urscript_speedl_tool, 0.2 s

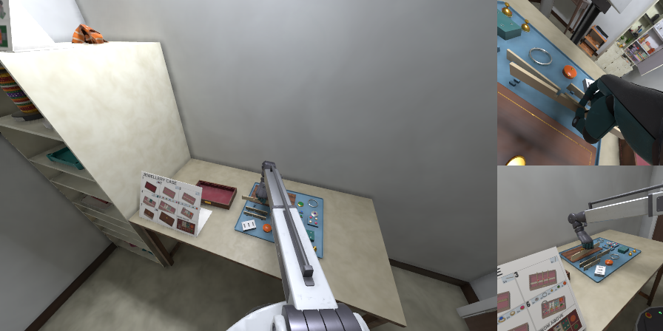R 99 862 695, 0 100 0, -33 0 -95, 0, tips 17 40 103, 20 53 102, 7 32 70, -8 29 65, -17 31 57. Base. Camera 935, 0 63 78, 100 0 0

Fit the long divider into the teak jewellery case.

speedl(in_tool([0.000, 0.000, 0.000, 0.00, 0.00, 0.00]), a=5)
rq_move(255)
set_thumb([0.000, 0.000, 0.000])
set_index([0.000, 0.000, 0.000])
set_middle([0.000, 0.000, 0.000])
set_ring([0.000, 0.000, 0.000])
set_little([0.000, 0.000, 0.000])
set_base([0.136, 0.195, 0.01])
